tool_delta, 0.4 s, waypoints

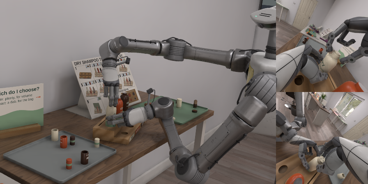R -74 496 1509, 0 100 -1, 14 -1 -99, 36, tips 14 25 134, 26 77 135, 7 76 135, -11 43 71. L -70 571 1505, -83 37 40, 43 -1 90, 37, tips 14 -24 134, 25 -77 135, 8 -77 135, -11 -46 60. Base. Camera 1497, 2 28 96, 100 -7 0

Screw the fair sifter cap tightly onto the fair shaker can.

R497500500500501500489t501507500i500493500m500492500r500500500 L500500501500500500485t500466489i498517495m499516495r500500500 B500500500
